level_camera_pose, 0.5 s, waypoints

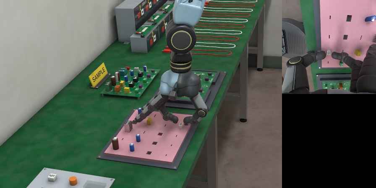R 56 718 1213, -5 100 1, -93 -5 35, 15, tips 0 -21 158, 30 122 159, 0 18 160, -30 123 158. Camera 736, -4 45 89, 100 9 0
R514679553495600501407495535015t500500500i500500500m500500500r500500500

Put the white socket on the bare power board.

R514681554495600501407495535015t500501500i500503498r500502498
